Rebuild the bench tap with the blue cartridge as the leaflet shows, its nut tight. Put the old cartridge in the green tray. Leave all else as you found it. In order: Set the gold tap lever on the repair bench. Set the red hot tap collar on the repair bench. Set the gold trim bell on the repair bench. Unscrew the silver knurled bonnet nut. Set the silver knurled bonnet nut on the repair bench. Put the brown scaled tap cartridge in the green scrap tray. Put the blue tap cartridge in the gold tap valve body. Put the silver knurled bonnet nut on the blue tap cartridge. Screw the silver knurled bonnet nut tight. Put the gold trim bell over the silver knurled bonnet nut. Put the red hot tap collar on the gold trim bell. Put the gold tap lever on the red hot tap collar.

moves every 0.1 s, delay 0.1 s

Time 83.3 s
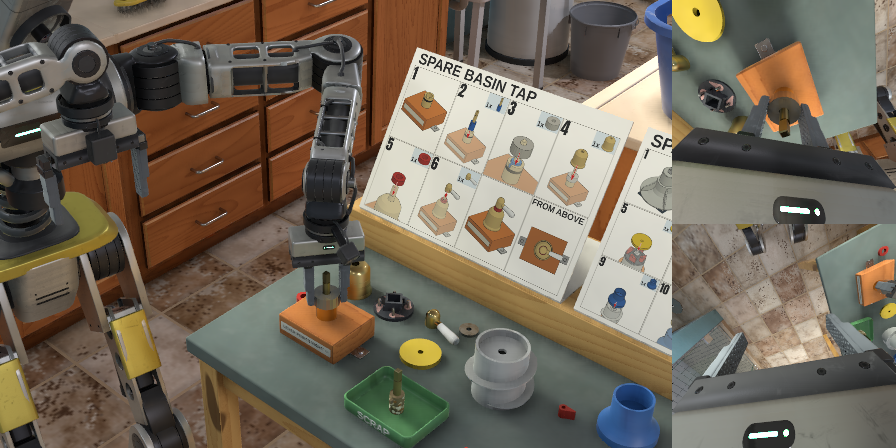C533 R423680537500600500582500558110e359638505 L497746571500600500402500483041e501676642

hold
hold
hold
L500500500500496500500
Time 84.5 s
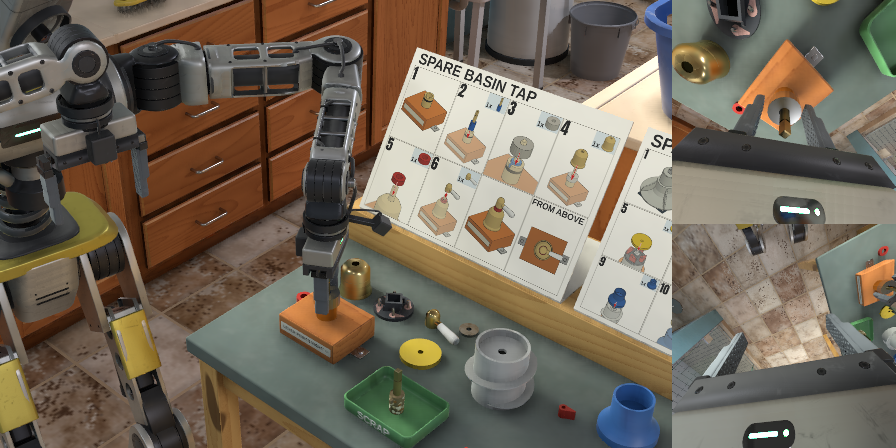C533 R423680537500600500582500558110e359638505 L497745571500600500499500400053e501677642

L500500500500443500500
L500500500500443500500
L500500500500443500500
L500500500500443500500e501497500
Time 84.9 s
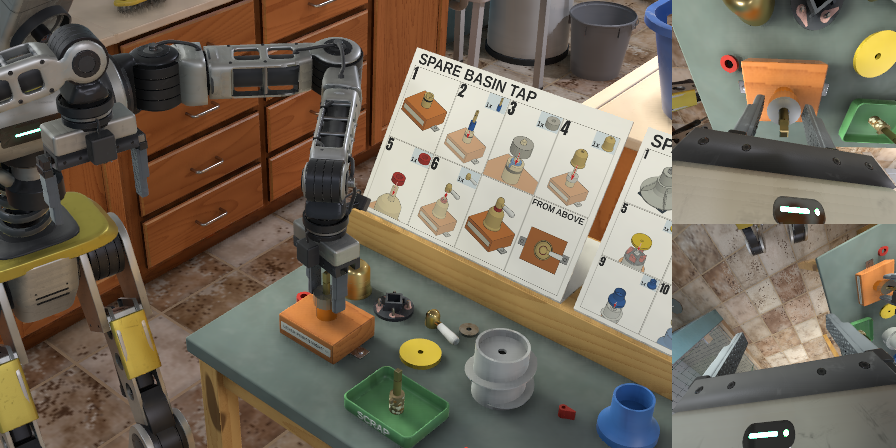C533 R423680537500600500582500558110e359638505 L497746571500600500576500435053e501678642

L500500500500443500500
L500500500500443500500
L500500500500442500500
L500500500500442500500
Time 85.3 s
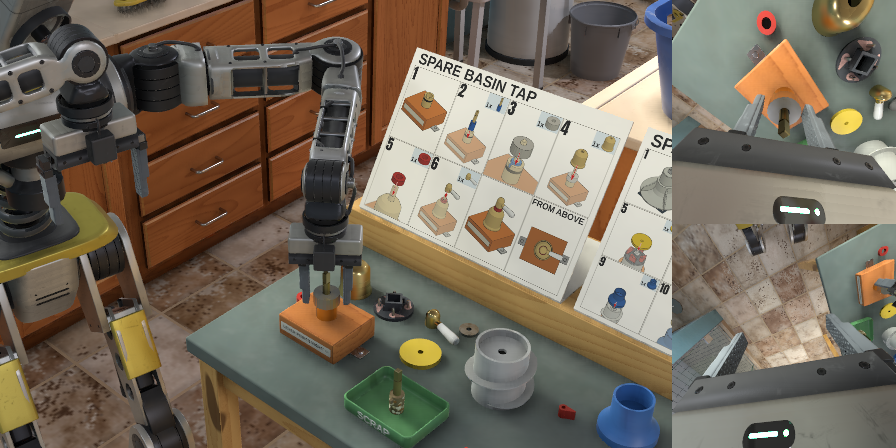C533 R423680537500600500582500558110e359638505 L497746571500600500600500505053e501678642

L500500500499443500500
L500500500499443500500e500498501
L500500500500443501500
L500500500500443501500
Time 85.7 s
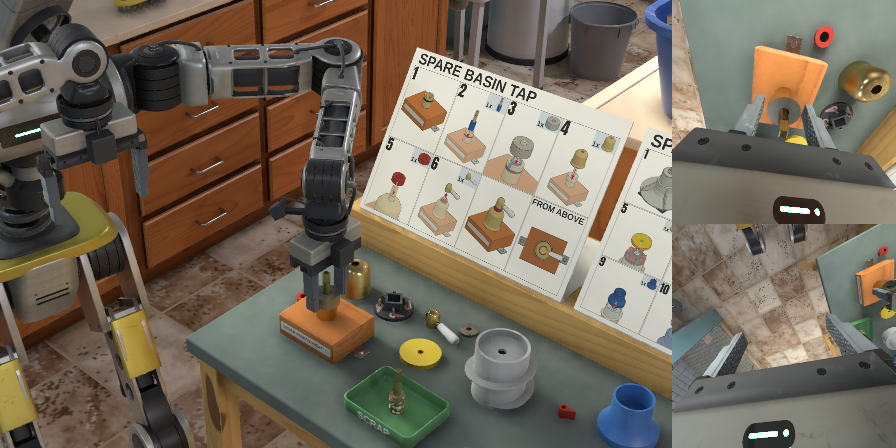C533 R423680537500600500582500558110e359638505 L497745571500600500560500580053e501678642

L500501500500443500500
L500500500500443500500
L500500500500443500500e500499500
L500500500500443500500
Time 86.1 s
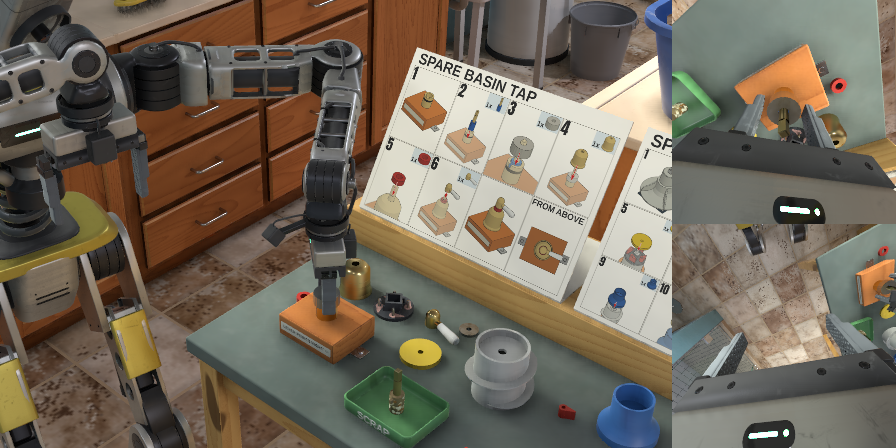C533 R423680537500600500582500558110e359638505 L497746571500600500478500597053e501679642

L500500500500446500500
L500500500500453500500
L500500500500472500500
L500500500500490500500
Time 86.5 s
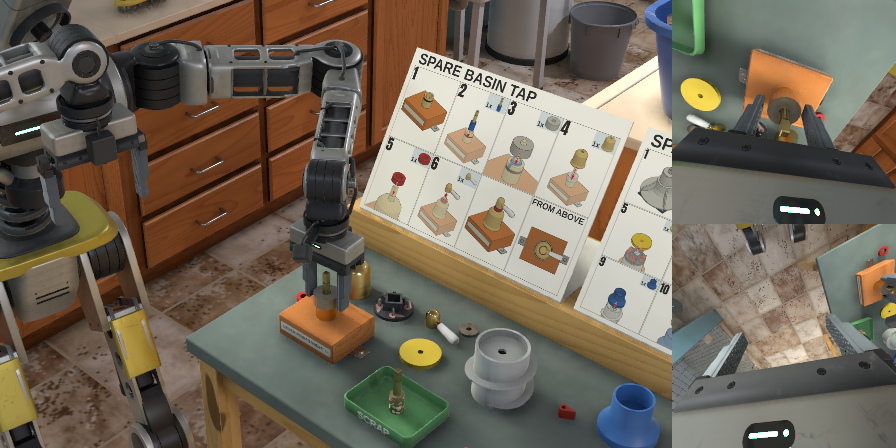C533 R423680537500600500582500558110e359638505 L497746571500600500416500555053e501679642

hold
hold
L500500500500501500460
L500500500500501500460
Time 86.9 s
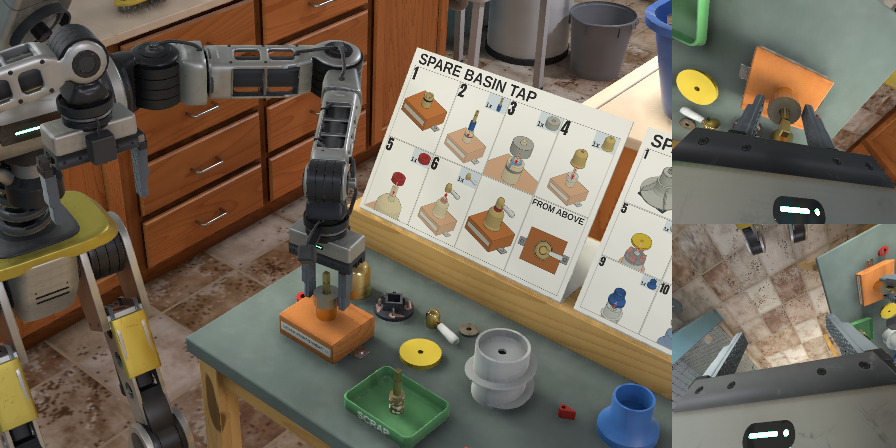C533 R423680537500600500582500558110e359638505 L497746571500600500416500554042e501679642

L500500500500500500460
hold
L500500500500503500500
L500500500500521500500e501495500
L500500500500540500500
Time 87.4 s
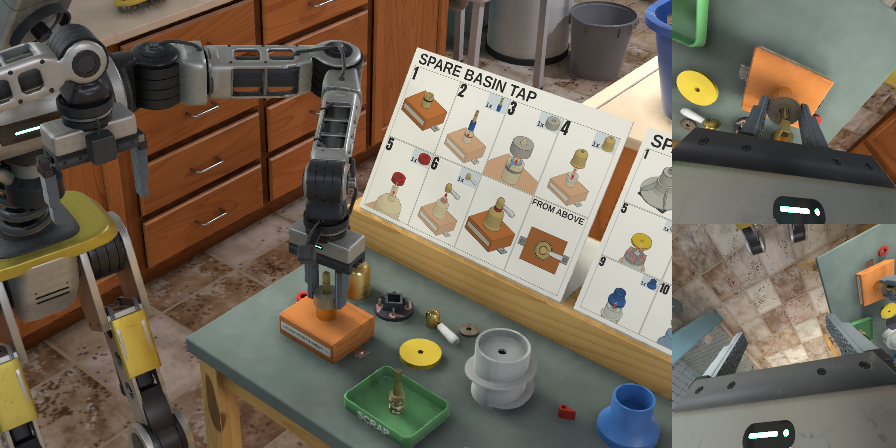C533 R423680537500600500582500558110e359638505 L497746571500600500417500555042e501679642

L500500500500551500500
L500500500500555500500
L500500500500557500500
L500500500500557500500
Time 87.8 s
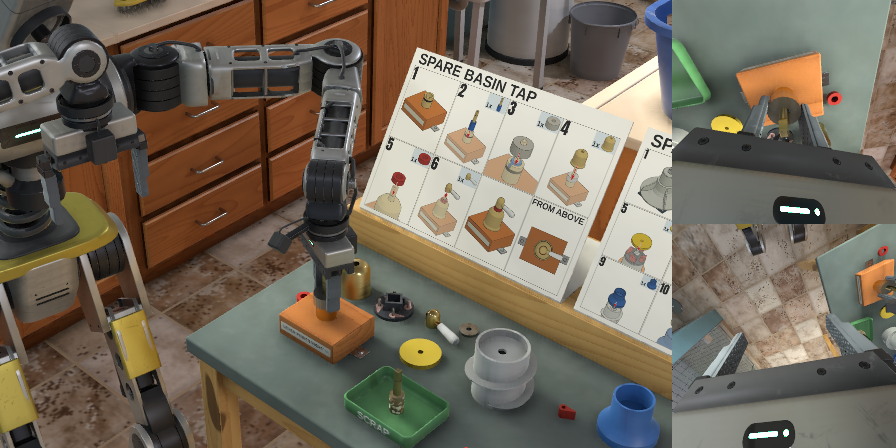C533 R423680537500600500582500558110e359638505 L497746571500600500483500599042e501679642

L500500500500557500500e500498500
L500500500500558500500
L500500500500558500500
L500500500500557500500
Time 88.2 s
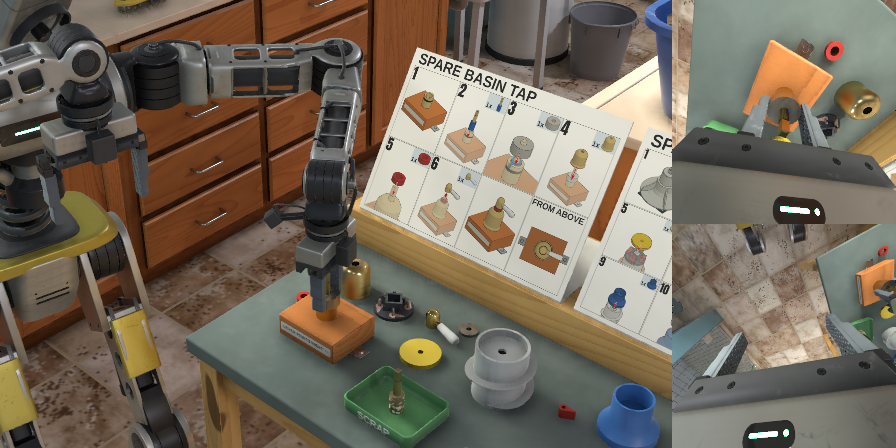C533 R423680537500600500582500558110e359638505 L497746571500600500565500576042e501678642

L500500500500557500500e501496500
L500500500500557500500
L500500500500557500500
L500500500500557500500
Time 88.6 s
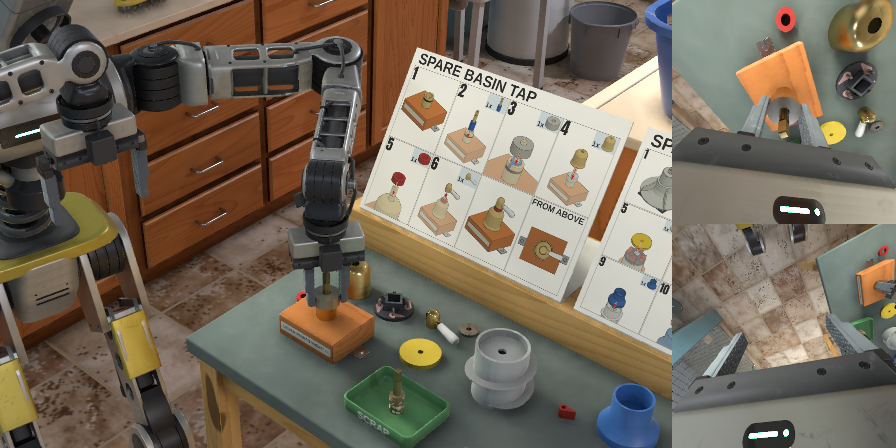C533 R423680537500600500582500558110e359638505 L497746571500600500600500499042e501678642

L500500500500558500500
L500500500500558500500
L500500500500557500500e500498500
L500500500500557500500
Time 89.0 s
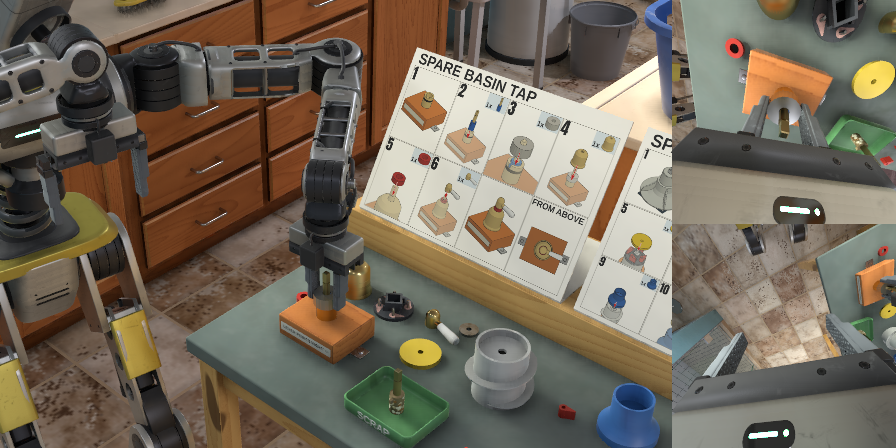C533 R423680537500600500582500558110e359638505 L497746571500600500564500423042e501678642

L500500500500557500500
L500500500500557500500e501497499
L500500500500558500500
L500500500500558500500
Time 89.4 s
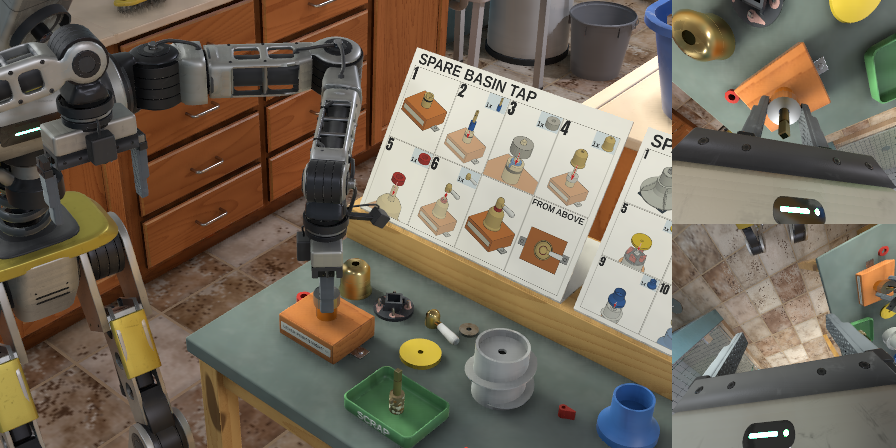C533 R423680537500600500582500558110e359638505 L497746571500600500493500400042e501677642

L500500500500557500500
L500500500500556500500
L500500500500554499500
L500500500500548499500e501496499
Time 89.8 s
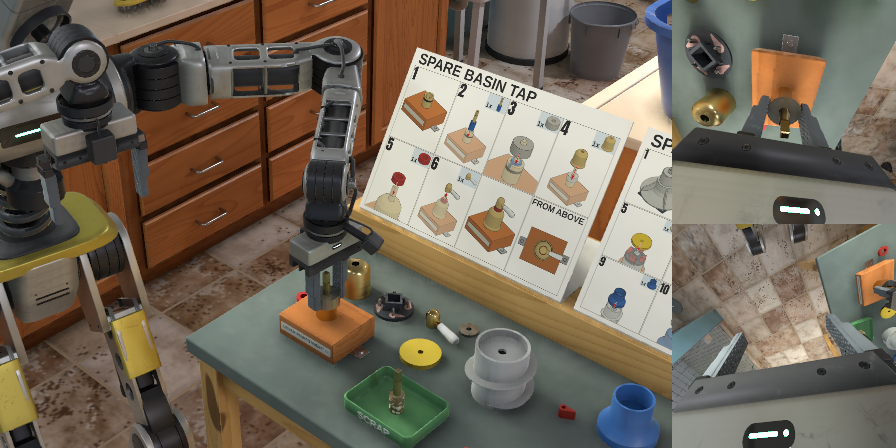C533 R423680537500600500582500558110e359638505 L497746571500600500419500441042e501677642

L500500500500529500500
hold
hold
hold
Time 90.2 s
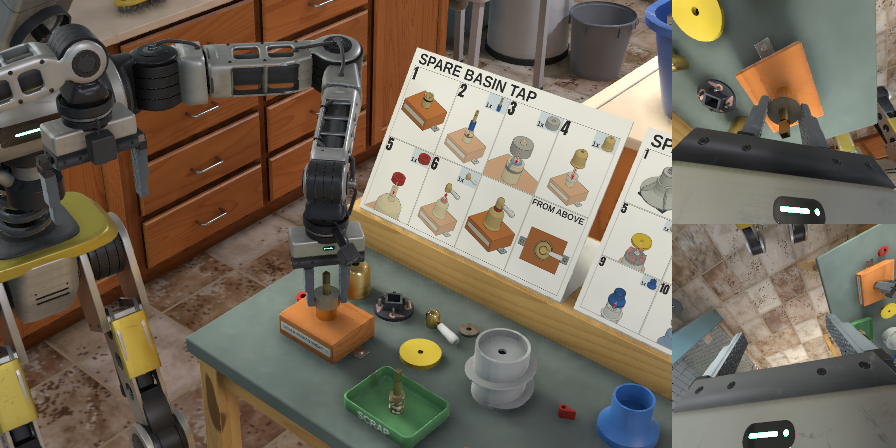C533 R423680537500600500582500558110e359638505 L497746571500600500402500482042e501677642

L500500500500500500512
hold
hold
hold
L500500500500489500500
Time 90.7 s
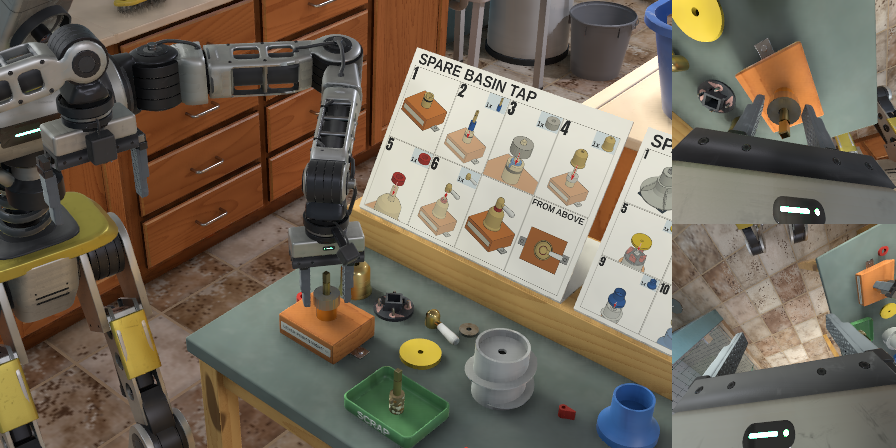C533 R423680537500600500582500558110e359638505 L497746571500600500402500483054e501677642

L500500500500469500500
L500500500500454500500
L500500500500447500500
L500500500500444500500
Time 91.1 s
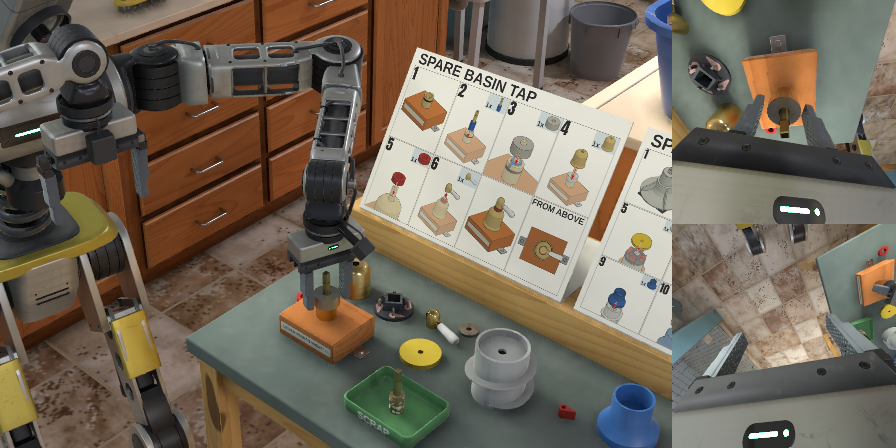C533 R423680537500600500582500558110e359638505 L497746571500600500417500445054e501677642

L500500500500442500500e501497499
L500500500500442500500
L500499499500443500500
L500500500500443500500
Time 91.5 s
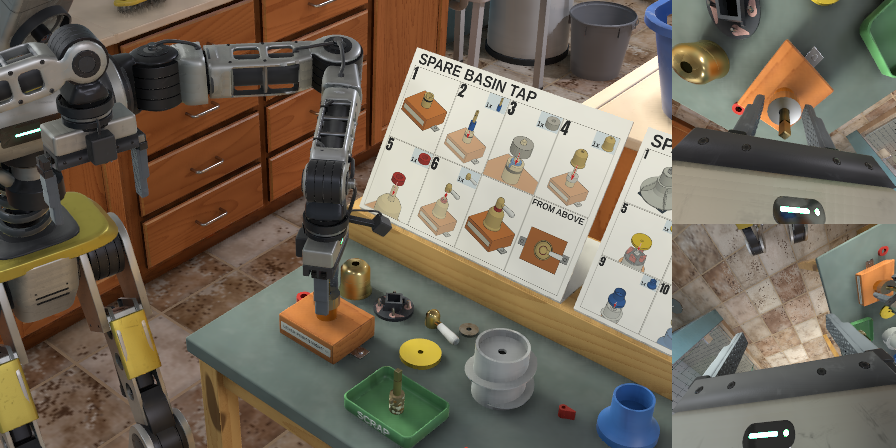C533 R423680537500600500582500558110e359638505 L497746571500600500488500401054e501677642

L500500500500443500500
L500500500500443500500
L500500500500443500500e500500500
L500500500500443501500
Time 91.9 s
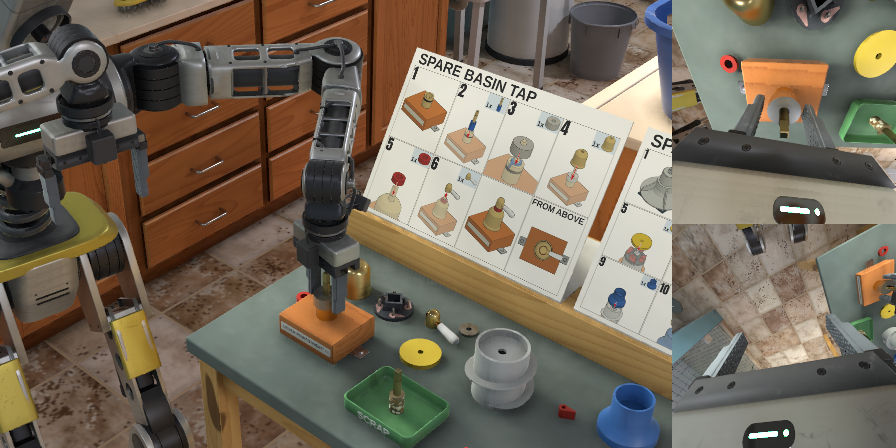C533 R423680537500600500582500558110e359638505 L497746571501600500576500435054e501678642

L500500500500443501500
L500501500500442500500e501498500
L500500500500442500500
L500499500500443500500
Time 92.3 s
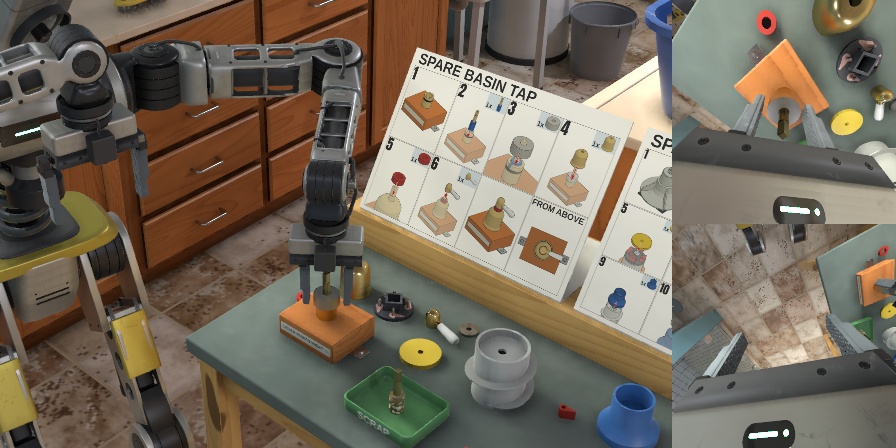C533 R423680537500600500582500558110e359638505 L497746571500600500600500506054e501678642

L500500501500443500500
L500500500500443500500
L500500500500443500500
L500500500500443500500e500499500
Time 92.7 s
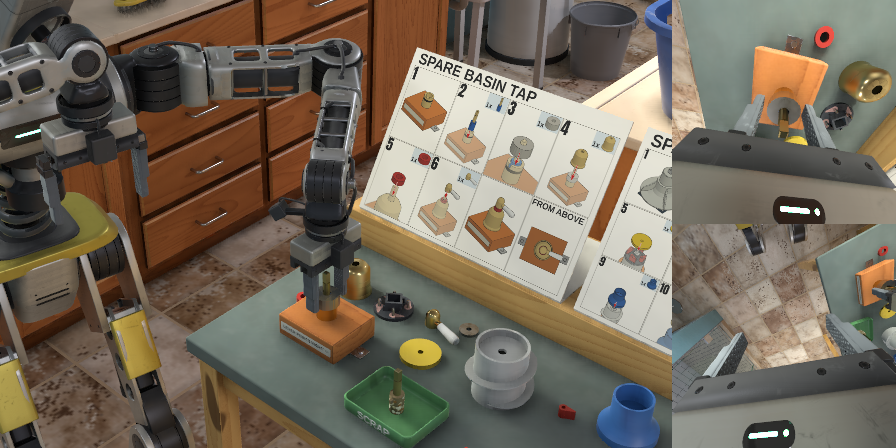C533 R423680537500600500582500558110e359638505 L497746571500600500560500580054e501678642

L500500500500443500500
L500501500500443500500
L500501500500443500500
L500499500499444500500e500498500
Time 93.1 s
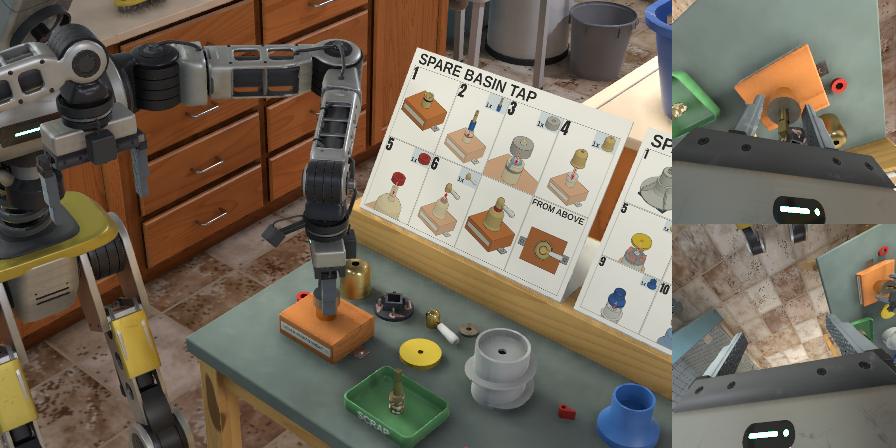C533 R423680537500600500582500558110e359638505 L497746571500600500467500594054e501679642

L500500500499448500500
L500500500500462500500
L500500500500482500500
hold
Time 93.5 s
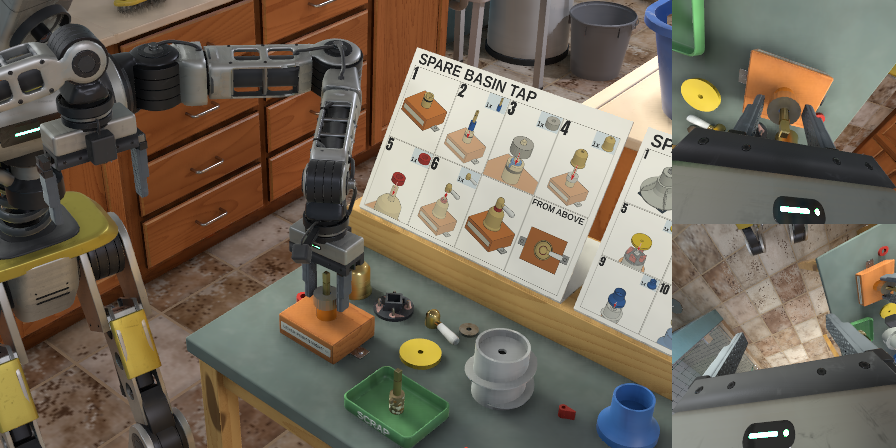C533 R423680537500600500582500558110e359638505 L497746571500600500416500555054e501679642

L500500500500500500500
hold
L500500500500500500460
L500500500500500500460
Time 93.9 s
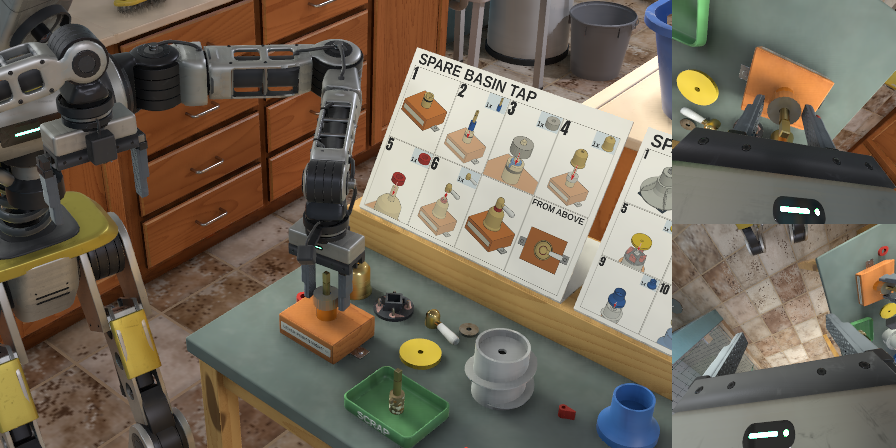C533 R423680537500600500582500558110e359638505 L497746571500600500416500554052e501679642

L500500500500500500460
hold
L500500500500512500500
L500500500500531500500
L500500500500547500500
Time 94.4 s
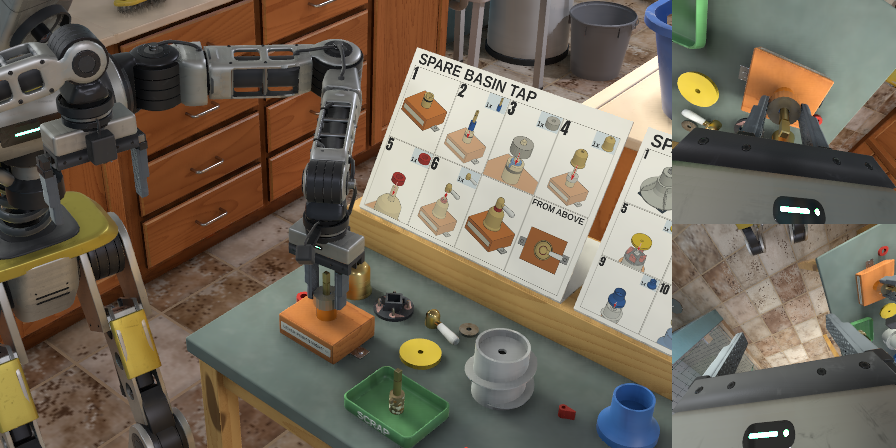C533 R423680537500600500582500558110e359638505 L497746571500600500420500559042e501679642

L500500500500554500500e500498499
L500500500500557500500
L500500500500558500500
L500500500500558500500
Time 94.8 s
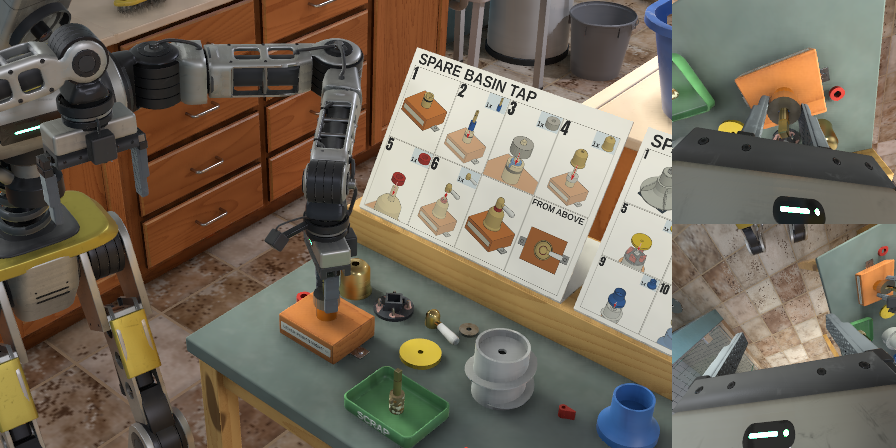C533 R423680537500600500582500558110e359638505 L497746571500600500496500600042e501679642

L500500500500558500500e501496499
L500500500500559500500
L500500500500559500500
L500500500500558500500
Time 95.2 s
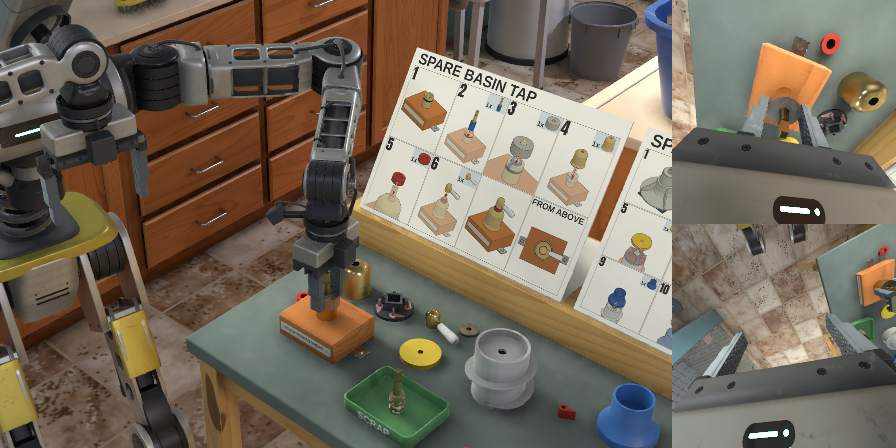C533 R423680537500600500582500558110e359638505 L497746571500600500575500566042e501678642

L500500500500558500500
L500500500500558500500
L500500500500558500500e501496500
L500500500500558500500
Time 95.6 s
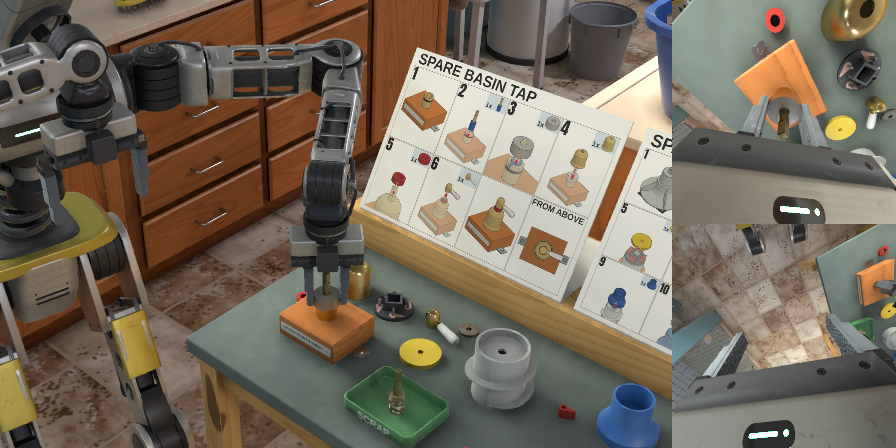C533 R423680537500600500582500558110e359638505 L497746571500600500600500495042e501678642

L500500500500558500500
L500500500500558500500
L500500500500558500500
L500500500500559500500e500498501
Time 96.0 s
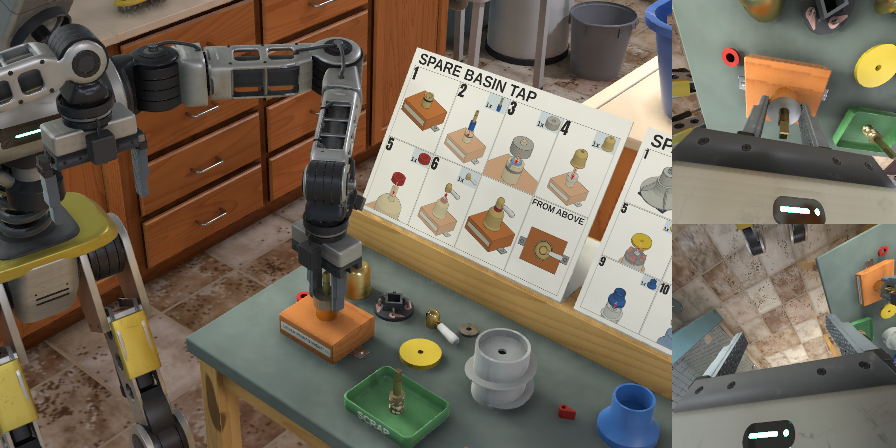C533 R423680537500600500582500558110e359638505 L497746571500600500560500420042e501678642

L500500500500559500500
L500500500500558500500
L500500500499555500500
L500500500500540500500
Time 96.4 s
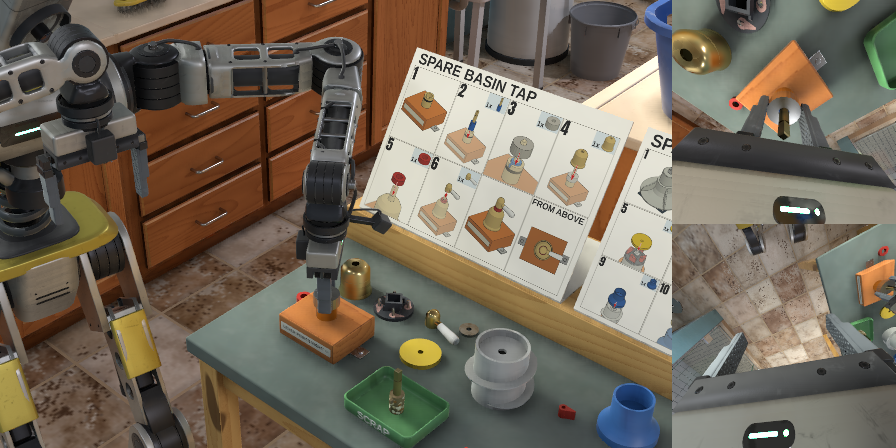C533 R423680537500600500582500558110e359638505 L497746571500600500469500405041e501678642

L500500500500521500500
hold
hold
L500500500500511500500e501496498
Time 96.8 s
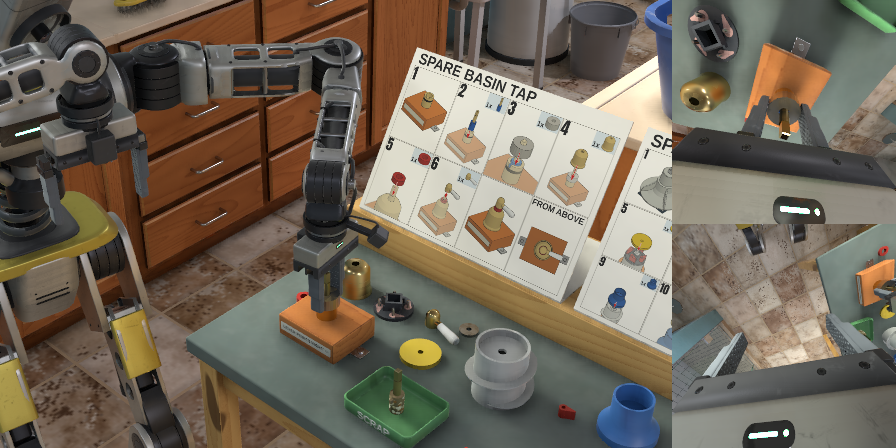C533 R423680537500600500582500558110e359638505 L497746571500600500444500417042e501678642

L500500500500522500500
L500500500500526500500
L500500501500526500500
L500500501500516500500
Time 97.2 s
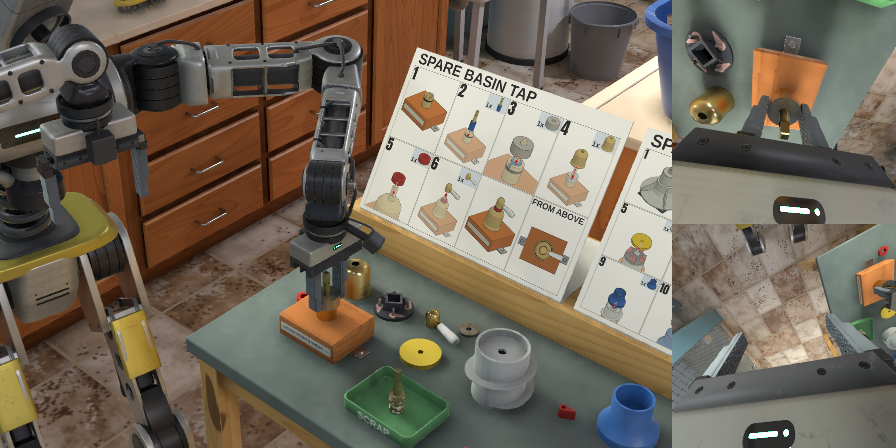C533 R423680537500600500582500558110e359638505 L497746571500600500426500433042e501677642

L500500500500506500500
hold
hold
L500500500500511500500
